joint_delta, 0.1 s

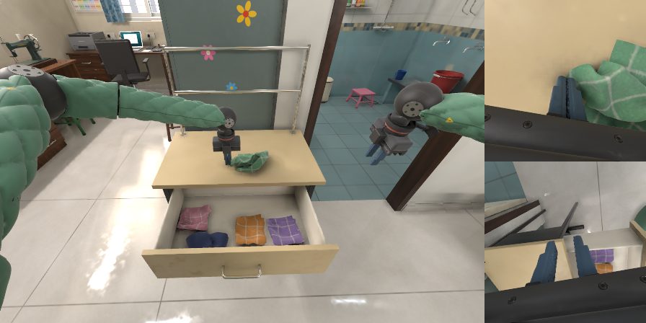R joints 95 77 -91 124 -96 84 -44, 645 -421 972, 20 1 -98, -98 -3 -20, 25. L joints 99 27 -116 93 98 -68 66, 816 62 813, 0 -1 -100, 5 -100 1, 2. Torso joints 596. Base. Head 0 39. Camera 147 -3 1365, 77 0 -64, 0 -100 0

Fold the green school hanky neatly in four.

L499499499499499501501503 B500500500
